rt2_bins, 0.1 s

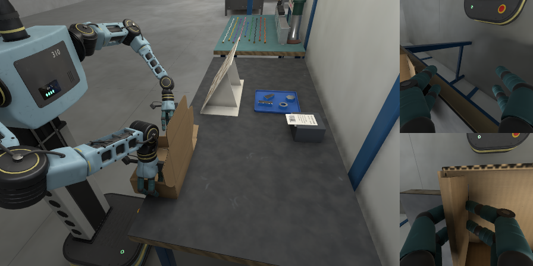R 424 -118 821, 0 -18 -98, 1 98 -18, 2, tips 19 -14 129, 19 4 124, -19 5 124, -19 -13 129. L 344 284 778, 14 -59 -79, -17 78 -61, 93, tips 19 55 131, 19 -55 131, -19 -54 132, -19 55 132. Base. Camera 719 -545 1435, -20 76 -62, 98 21 -6

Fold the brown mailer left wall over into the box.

0 128 128 128 128 128 128 255 128 128 128 128 128 128 128 128 128 128 128 128 129 122 139 129 129 121 145 128 119 127 128 141 127 128 142 127 128 115 127 128 128 128
